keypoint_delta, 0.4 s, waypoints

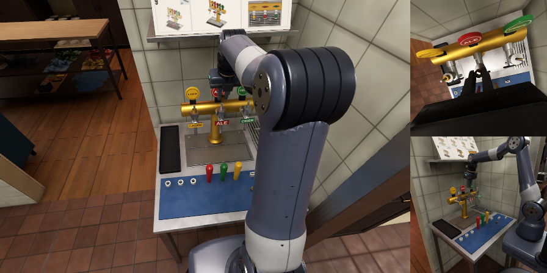R 67 419 594, -4 96 27, 99 0 13, 16. Base. Head -8 47. Camera 756, 0 74 68, 100 0 0

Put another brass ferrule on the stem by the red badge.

R500520500506501500494501499 B500500500
